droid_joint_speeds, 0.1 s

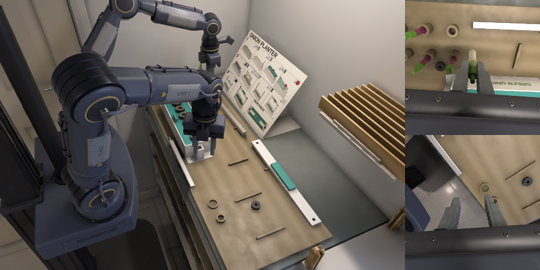R joints -16 11 -1 111 -21 65 -34, 381 -179 213, -1 0 -100, 86 -51 0, 38. L joints 4 42 8 68 -27 73 9, 582 244 167, 0 0 -100, -4 -100 0, 12. Torso joints 582. Base. Camera 144 -745 854, 28 67 -69, 93 -38 0

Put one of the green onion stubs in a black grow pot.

[0.01, 0.02, -0.01, 0.02, -0.01, -0.05, 0.00, 0.65, -0.16, -0.23, 0.31, 0.62, -0.19, -0.16, 0.47, 0.92, 0.015, 0.000, 0.000, 0.00]
